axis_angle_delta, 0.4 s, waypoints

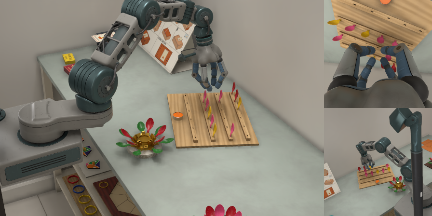R 710 31 128, 11 -21 -97, 78 62 -4, 28, tips 0 -23 157, 23 0 157, 0 23 157, -23 0 157. Base. Camera -285 -1374 1085, 42 74 -53, 88 -48 1

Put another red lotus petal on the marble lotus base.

position: 10.3 0.4 -2.0; rotation: 0.35 -0.61 -0.71 21.3; gripper: 2.8; thumb: 0.0 0.0 0.0; index: 0.0 0.0 0.0; middle: 0.0 0.0 0.0; ring: 0.0 0.0 0.0
base: 0.0 0.0 0.0
